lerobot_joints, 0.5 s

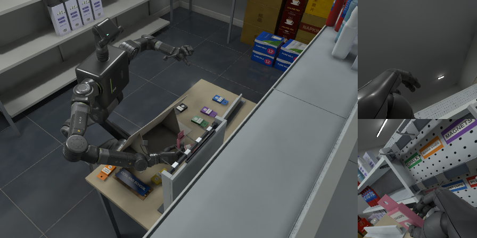R joints 87 65 -110 96 62 23 93, 568 -215 145, 21 95 -24, 97 -17 18, 11, tips 15 31 124, 24 58 125, 6 57 125, -10 43 56, -22 42 51. L joints -17 69 20 123 36 34 41, 423 272 338, 71 -70 -6, 0 8 -100, 63, tips 15 -8 124, 24 -86 126, 6 -86 125, -10 -41 66, -22 -39 60. Torso joints 231. Base. Camera 905 -1061 1279, -26 65 -71, 93 38 0
{"right_j1.pos": 87.5, "right_j2.pos": 65.4, "right_j3.pos": -109.9, "right_j4.pos": 95.6, "right_j5.pos": 61.5, "right_j6.pos": 23.4, "right_j7.pos": 92.8, "right_grip.pos": 12, "right_thumb_x.pos": 14.9, "right_thumb_y.pos": 31.4, "right_thumb_z.pos": 124.1, "right_index_x.pos": 23.6, "right_index_y.pos": 58.2, "right_index_z.pos": 125.1, "right_middle_x.pos": 5.9, "right_middle_y.pos": 57.4, "right_middle_z.pos": 125.0, "right_ring_x.pos": -10.4, "right_ring_y.pos": 42.8, "right_ring_z.pos": 55.7, "right_little_x.pos": -22.1, "right_little_y.pos": 41.5, "right_little_z.pos": 50.9, "left_j1.pos": -17.2, "left_j2.pos": 68.7, "left_j3.pos": 20.1, "left_j4.pos": 122.7, "left_j5.pos": 35.6, "left_j6.pos": 34.2, "left_j7.pos": 40.5, "left_grip.pos": 66, "left_thumb_x.pos": 14.6, "left_thumb_y.pos": -7.6, "left_thumb_z.pos": 124.4, "left_index_x.pos": 23.8, "left_index_y.pos": -85.6, "left_index_z.pos": 125.6, "left_middle_x.pos": 6.2, "left_middle_y.pos": -85.7, "left_middle_z.pos": 125.2, "left_ring_x.pos": -10.0, "left_ring_y.pos": -40.5, "left_ring_z.pos": 66.3, "left_little_x.pos": -21.7, "left_little_y.pos": -38.8, "left_little_z.pos": 59.7, "t1.pos": 230.9, "forward.pos": 0.0, "left.pos": 0.0, "turn_left.pos": 0.0}

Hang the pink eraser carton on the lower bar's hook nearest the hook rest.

{"right_j1.pos": 73.8, "right_j2.pos": 52.5, "right_j3.pos": -104.8, "right_j4.pos": 80.0, "right_j5.pos": 71.7, "right_j6.pos": 33.1, "right_j7.pos": 92.3, "right_grip.pos": 0, "right_thumb_x.pos": 16.0, "right_thumb_y.pos": 42.9, "right_thumb_z.pos": 120.5, "right_index_x.pos": 23.0, "right_index_y.pos": 54.4, "right_index_z.pos": 123.7, "right_middle_x.pos": 6.1, "right_middle_y.pos": 52.2, "right_middle_z.pos": 123.2, "right_ring_x.pos": -10.6, "right_ring_y.pos": 42.9, "right_ring_z.pos": 55.6, "right_little_x.pos": -21.5, "right_little_y.pos": 41.1, "right_little_z.pos": 51.8, "left_j1.pos": -26.8, "left_j2.pos": 67.7, "left_j3.pos": 30.3, "left_j4.pos": 119.9, "left_j5.pos": 35.0, "left_j6.pos": 38.6, "left_j7.pos": 50.9, "left_grip.pos": 66, "left_thumb_x.pos": 14.7, "left_thumb_y.pos": -6.9, "left_thumb_z.pos": 124.4, "left_index_x.pos": 23.8, "left_index_y.pos": -85.5, "left_index_z.pos": 125.6, "left_middle_x.pos": 6.1, "left_middle_y.pos": -85.9, "left_middle_z.pos": 125.2, "left_ring_x.pos": -10.0, "left_ring_y.pos": -40.6, "left_ring_z.pos": 66.5, "left_little_x.pos": -21.5, "left_little_y.pos": -38.8, "left_little_z.pos": 59.7, "t1.pos": 230.9, "forward.pos": 0.0, "left.pos": 0.0, "turn_left.pos": 0.0}
